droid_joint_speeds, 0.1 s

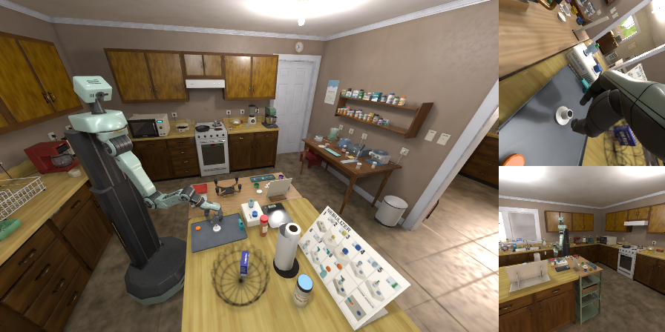R joints 2 17 105 14 -82 -45, 681 27 991, 23 -21 -95, 76 64 4, 22, tips 19 27 148, 20 85 150, 8 52 89, -14 49 79. Torso joints 722. Base. Camera 1127 -621 1822, -28 83 -49, 94 33 1

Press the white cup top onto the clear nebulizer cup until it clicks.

[-0.01, -0.01, 0.01, -0.02, -0.01, 0.00, 0.81, 0.000, 0.000, 0.000, 0.000, 0.000, 0.000, 0.000, 0.000, 0.000, 0.000, 0.000, 0.000, -0.001, 0.000, 0.000, 0.00]
